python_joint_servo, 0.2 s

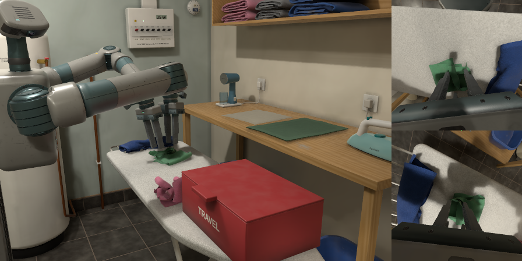R joints 99 -3 -102 72 -77 89 58, 611 93 939, -5 -14 -99, 27 -96 12, 36. L joints 107 29 -110 122 -93 66 -73, 531 65 937, 17 -13 -98, -23 96 -17, 45. Torso joints 666. Base. Camera 38 -1261 1369, 44 86 -25, 89 -46 -2
right.servo_j([1.731, -0.057, -1.782, 1.250, -1.338, 1.559, 1.006])
right.gripper.move(0.036)
left.servo_j([1.875, 0.504, -1.913, 2.126, -1.630, 1.146, -1.268])
left.gripper.move(0.045)
torso.move(0.666)
base.move(0.000, 0.000, 0.000)

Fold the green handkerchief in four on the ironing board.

right.servo_j([1.745, -0.051, -1.766, 1.247, -1.323, 1.571, 0.997])
left.servo_j([1.912, 0.493, -1.918, 2.125, -1.594, 1.157, -1.273])
torso.move(0.665)
